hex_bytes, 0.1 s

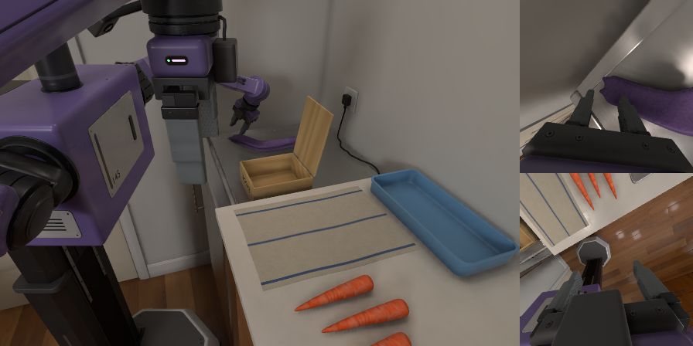R -68 171 310, 0 100 0, 0 0 -100, 94. L -90 546 1154, -39 87 29, 69 48 -53, 44. Base. Camera 1455, 0 56 83, 100 0 0

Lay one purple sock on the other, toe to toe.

8008008008008008000007F77D38197008027FE873800800800
